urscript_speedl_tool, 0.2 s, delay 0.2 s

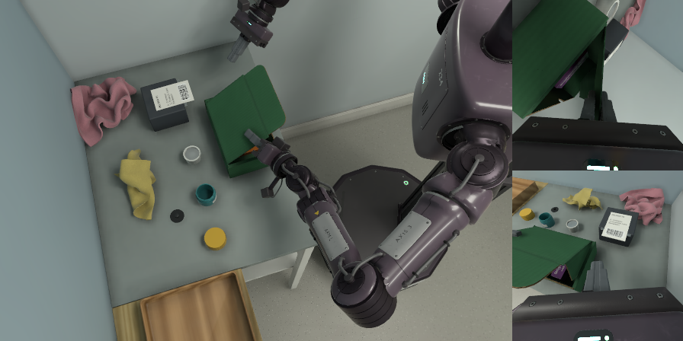R -77 988 798, -57 66 -49, -67 -2 75, 0. L -24 1024 566, -60 25 76, -55 -82 -16, 8. Base. Camera 1953, -1 91 41, 100 1 0

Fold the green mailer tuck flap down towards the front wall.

speedl(in_tool([0.060, -0.206, -0.010, -0.27, -0.50, 0.38]), a=5) # right
rq_move(255) # right
speedl(in_tool([0.000, 0.000, 0.000, 0.00, 0.00, 0.00]), a=5) # left
rq_move(255) # left
set_base([0.000, 0.000, 0.00])
